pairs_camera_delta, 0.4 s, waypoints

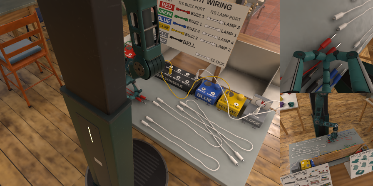R -19 24 1068, 39 84 37, -23 48 -85, 1, tips 0 -10 136, 6 4 132, -9 5 136. Base. Camera 781, 1 -71 -70

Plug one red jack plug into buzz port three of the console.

position x=+0 y=-11 z=-11 grip=-1 thumb thumb_x=+0 thumb_y=+10 thumb_z=-7 index index_x=-7 index_y=-4 index_z=-5 middle middle_x=+13 middle_y=-8 middle_z=-11 | base forward=+0 left=+0 turn_left=+0.0
